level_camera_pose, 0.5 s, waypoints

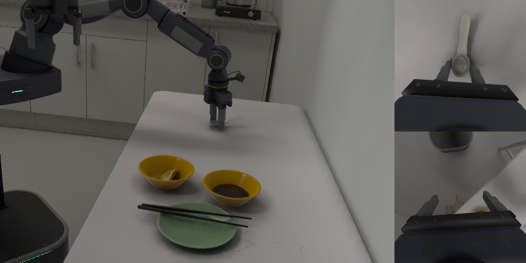R -344 258 1135, 0 100 0, 75 0 66, 110. L 117 540 1392, 8 100 5, 44 1 -90, 45. Camera 1308, 4 38 92, 100 -9 0
R414565534500600500575500566110 L529635598508600505544501410045

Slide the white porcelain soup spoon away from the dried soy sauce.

L529635598507600504543501410040
